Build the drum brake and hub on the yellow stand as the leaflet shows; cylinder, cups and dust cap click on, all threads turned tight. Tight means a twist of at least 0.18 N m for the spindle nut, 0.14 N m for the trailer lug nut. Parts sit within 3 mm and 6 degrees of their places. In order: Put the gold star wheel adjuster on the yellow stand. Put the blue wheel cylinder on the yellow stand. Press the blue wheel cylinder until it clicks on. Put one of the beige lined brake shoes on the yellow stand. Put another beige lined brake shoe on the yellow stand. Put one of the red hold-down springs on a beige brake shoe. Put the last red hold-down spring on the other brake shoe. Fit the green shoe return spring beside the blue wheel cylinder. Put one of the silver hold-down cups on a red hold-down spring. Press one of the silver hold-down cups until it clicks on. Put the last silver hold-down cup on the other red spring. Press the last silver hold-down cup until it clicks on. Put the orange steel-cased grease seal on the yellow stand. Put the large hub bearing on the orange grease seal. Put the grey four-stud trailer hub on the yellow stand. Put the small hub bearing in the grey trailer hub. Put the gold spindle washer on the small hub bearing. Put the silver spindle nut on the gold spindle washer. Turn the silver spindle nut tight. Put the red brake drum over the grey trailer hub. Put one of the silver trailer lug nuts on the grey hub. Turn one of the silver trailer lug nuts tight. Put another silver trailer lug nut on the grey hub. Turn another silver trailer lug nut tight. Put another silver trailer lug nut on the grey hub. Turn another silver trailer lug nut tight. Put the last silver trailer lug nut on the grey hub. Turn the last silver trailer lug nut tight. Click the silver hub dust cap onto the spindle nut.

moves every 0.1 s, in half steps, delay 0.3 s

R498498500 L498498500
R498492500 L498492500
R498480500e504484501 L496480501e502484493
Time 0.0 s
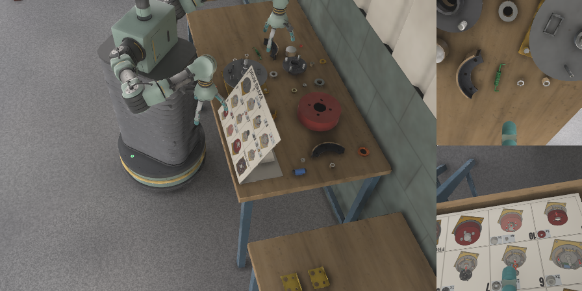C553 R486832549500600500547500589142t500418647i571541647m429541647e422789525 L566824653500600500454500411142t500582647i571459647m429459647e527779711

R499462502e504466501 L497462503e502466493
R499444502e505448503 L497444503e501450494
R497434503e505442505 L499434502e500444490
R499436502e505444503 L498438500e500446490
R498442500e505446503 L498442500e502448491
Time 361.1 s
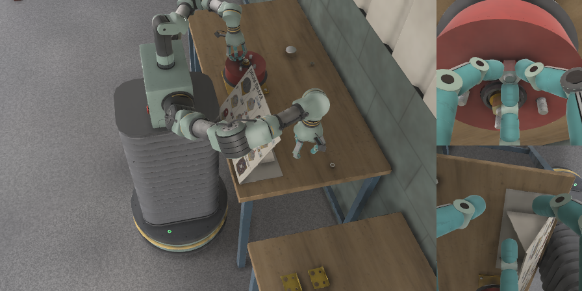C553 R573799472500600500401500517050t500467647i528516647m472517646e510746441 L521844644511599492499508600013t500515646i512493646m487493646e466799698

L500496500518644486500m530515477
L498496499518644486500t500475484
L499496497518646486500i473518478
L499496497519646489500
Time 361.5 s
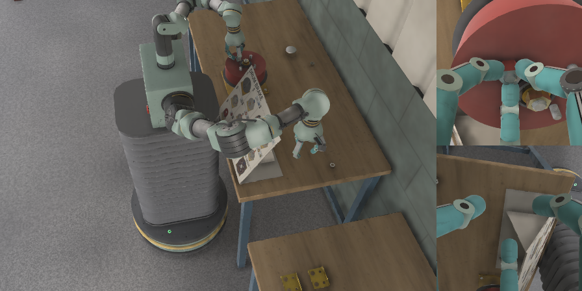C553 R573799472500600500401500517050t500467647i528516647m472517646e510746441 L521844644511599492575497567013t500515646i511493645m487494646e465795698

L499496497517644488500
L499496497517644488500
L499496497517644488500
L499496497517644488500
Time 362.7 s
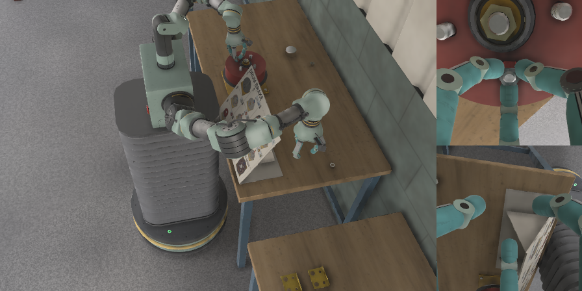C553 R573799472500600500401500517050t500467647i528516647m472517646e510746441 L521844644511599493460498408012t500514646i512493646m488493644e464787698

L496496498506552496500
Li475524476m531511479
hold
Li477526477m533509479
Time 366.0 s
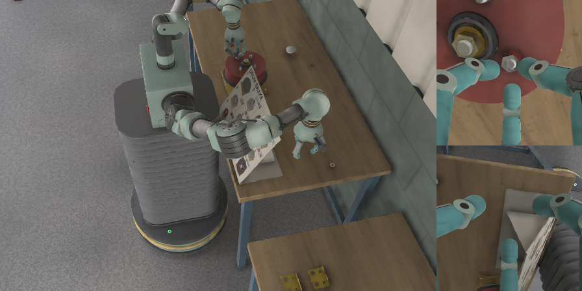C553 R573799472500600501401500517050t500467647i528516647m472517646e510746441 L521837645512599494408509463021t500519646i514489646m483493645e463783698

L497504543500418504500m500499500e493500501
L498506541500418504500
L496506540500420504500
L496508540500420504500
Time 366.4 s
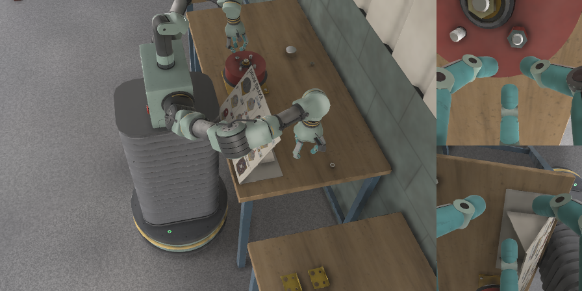C553 R573799472500600501401500517050t500467647i528516647m472517646e510746441 L521835651511599499432507427024t500520646i517489646m483490647e461783698

L498508541498418504500
L498510541499418502500
L498510541499418502500
L497512539497418501500
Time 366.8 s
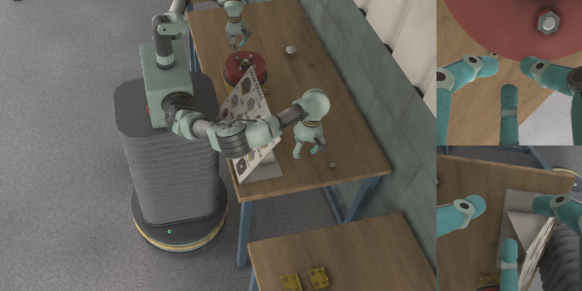C553 R573799472500600501401500517050t500467647i528516647m472517646e510746441 L520836659508600504474505404025t500520647i517490646m483490647e459784699

L497514539496418503500
L498516537496418503500
L498520537497420501500
L498524532497420501500
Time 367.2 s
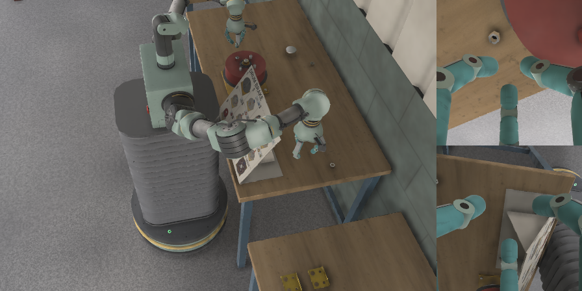C553 R573799472500600501401500517050t500467647i528516647m472517646e510746441 L520839666504600505522504403025t500520647i517490646m483490647e458786699

L498530528496418500500
L497532521496418500500
L498536514496418498500
L498538508498418499500
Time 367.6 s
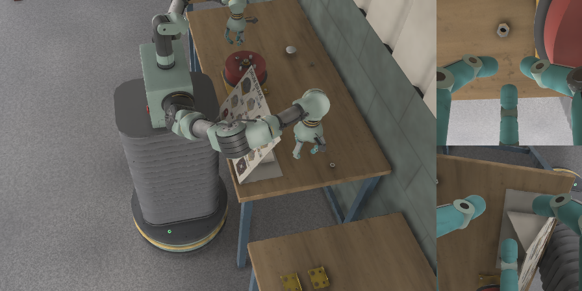C553 R573799472500600501401500517050t500467647i528516647m472517646e510746441 L520842672500600504565503424025t500520647i517490646m483490647e456789700

L497540505496418498500
L498544504496430498500
L497548501499448497500
L497544501501468498500e502512501
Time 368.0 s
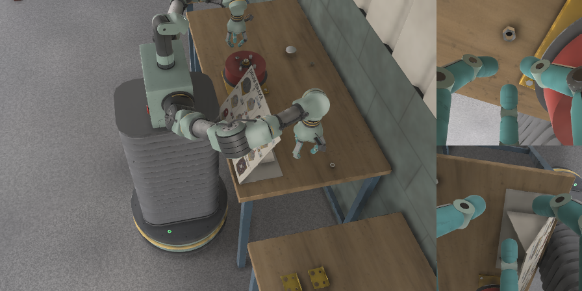C553 R573799472500600500401500517050t500467647i528516647m472517646e510746441 L520850675499600501595501470025t500520647i517490646m483490647e455793700

Le503506499
hold
hold
hold
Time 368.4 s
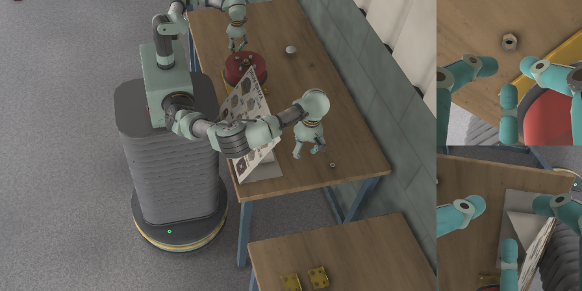C553 R573799472500600500401500517050t500467647i528516647m472517646e510746441 L520858676500600500600500499025t500520647i517490646m483490647e454796700

L496520498498498499500t500504500i503498500m497498500
L496544498
L498568499498496499500i503499500
L498574499
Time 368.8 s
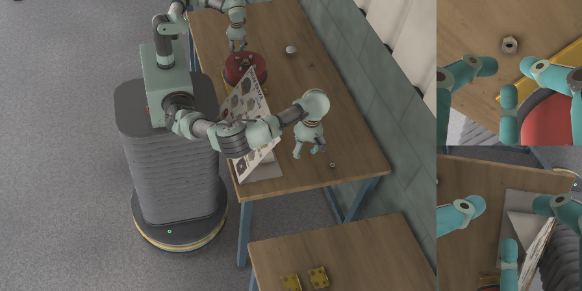C553 R573799472500600501401500517050t500467647i528516647m472517646e510746441 L520859676500600500600500501026t500521647i518489646m482489647e454796700

L498568499500498500500m499500500
L498554499
L498534499
hold
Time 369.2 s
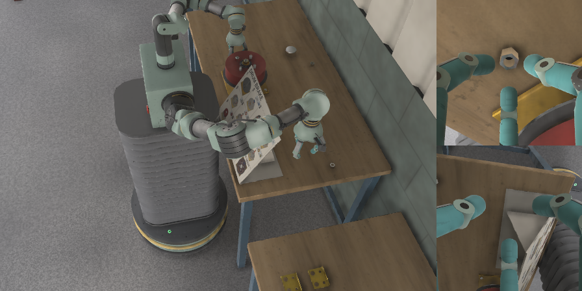C553 R573799472500600500401500517050t500467647i528516647m472517646e510746441 L520871676500600499600500503032t500524647i521488646m480488647e454800700

hold
hold
hold
Lt500495500i496502500m504502500
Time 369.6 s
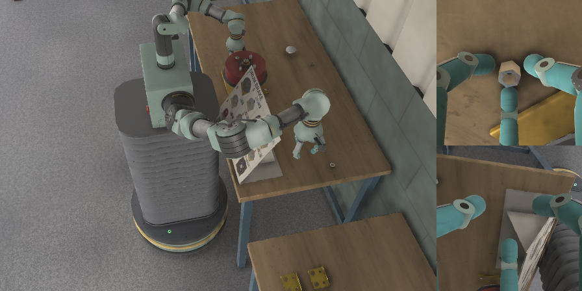C553 R573799472500600500401500517050t500467647i528516647m472517646e510746441 L520876676500600499600500503032t500524647i521488646m479488647e455802700

hold
Lt500495500i496502500m504502500
Lt500495500i496502500m504503500
Lt500495500i496502500m504503500
Lt500495500i496502500m504503500
Lt500499500i498501500m502501500
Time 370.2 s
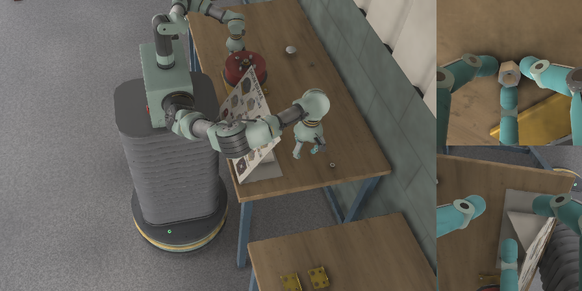C553 R573799472500600500401500517050t500467647i528516647m472517646e510746441 L520876676500600499600500503024t500519647i517490646m483490647e455802700

Lt500494496i492505495m509505495
Lt500487493i483510490m517510490
Lt500482490i477513485m523513484
L498494499t500483491i478512486m521512486
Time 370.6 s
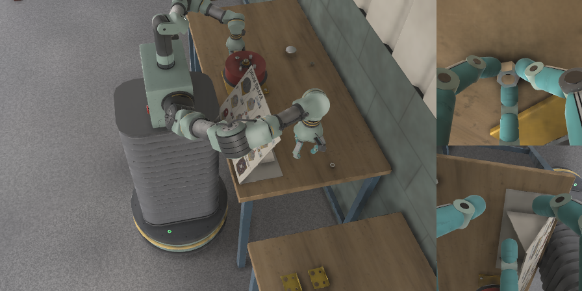C553 R573799472500600500401500517050t500467647i528516647m472517646e510746441 L520876676500600499600500503017t500515647i515491647m485492647e455802700

L499486497
L499476497
L498464499
L498456499
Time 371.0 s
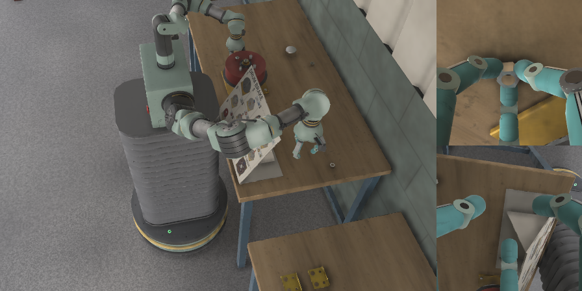C553 R573799472500600500401500517050t500467647i528516647m472517646e510746441 L520876676500600499600500503013t500514646i514493646m487492646e455802700

L498450499
L498458499
L498472499
hold
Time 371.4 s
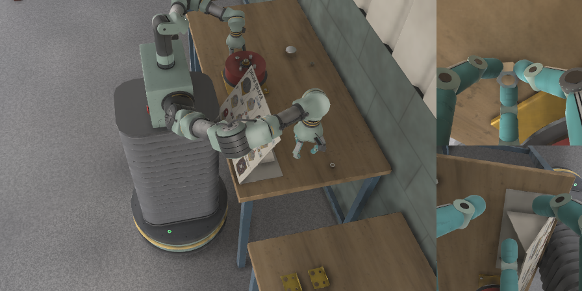C553 R573799472500600500401500517050t500467647i528516647m472517646e510746441 L520871676500600500600500503013t500514646i514493646m487492646e454800700

hold
hold
L498466499
L498436499500496500500
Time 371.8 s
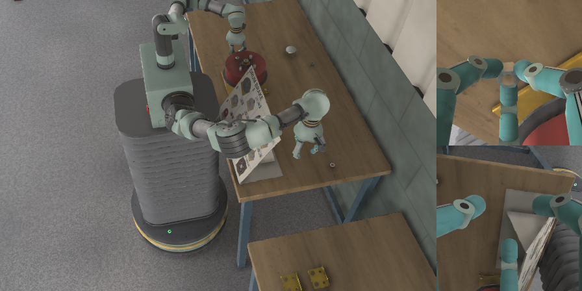C553 R573799472500600500401500517050t500467647i528516647m472517646e510746441 L520866676500600500600500503013t500514646i514493646m487492646e454799700

L499418497500480500500i478510486m520513486
Re506500505 L500422496500460500500e507472499
L501434494500442500500
L503446493500430500500
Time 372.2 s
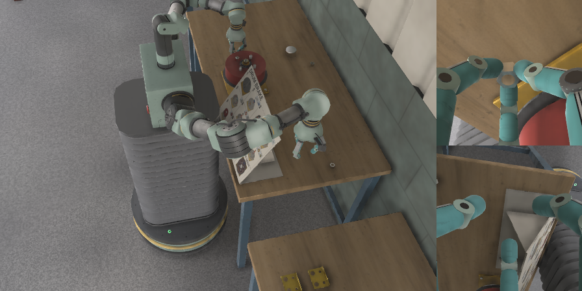C553 R573799472500600500401500517050t500467647i528516647m472517646e510746441 L520858676500600499600500506013t500514646i514493646m487492646e454796700

L505454489500422500500
L507458486500420500500
L510460483500418500500
L513464477500418500500
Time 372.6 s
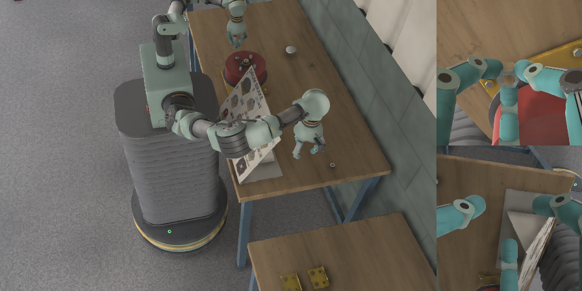C553 R573799472500600500401500517050t500467647i528516647m472517646e510746441 L521848674500600500590500543013t500514646i513492646m487493646e455793700

L515468474499418502500
L517472470500420500500
L517478468502420501500
L518480467502420501500
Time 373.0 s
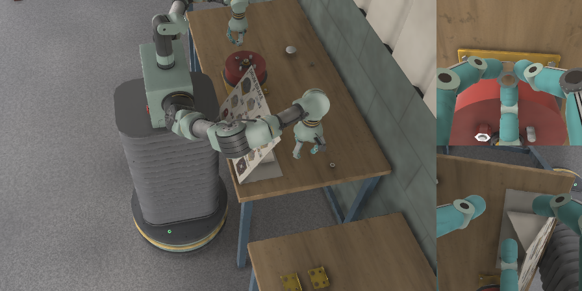C553 R573799472500600500401500517050t500467647i528516647m472517646e510746441 L523842671501600500559500580013t500514646i513492646m487493646e459792699

L519484465500418500500
L521484466500418500500
L521486466500418500500
L519486465500418500500
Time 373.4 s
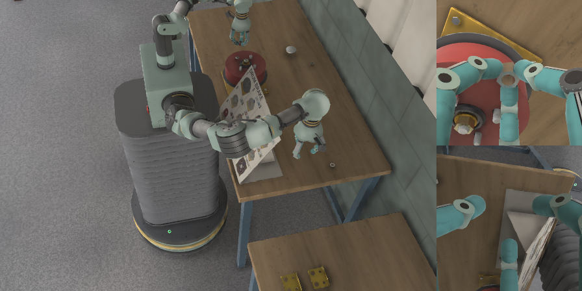C553 R573799472500600500401500517050t500467647i528516647m472517646e510746441 L526839666500600501522499598013t500514646i513492646m487493646e464792698

L519486465498418499500
L522486464498420499500
L522488464500420500500
L522490464500420500500
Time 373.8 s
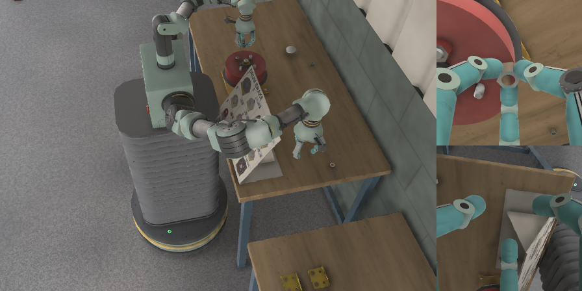C553 R573799472500600500401500517050t500467647i528516647m472517646e510746441 L530837660500600500467500594013t500514646i513492646m487493646e472794696

L520492463500418500500
L519496465500418500500
L517506468500422500500
L516514472500430500500
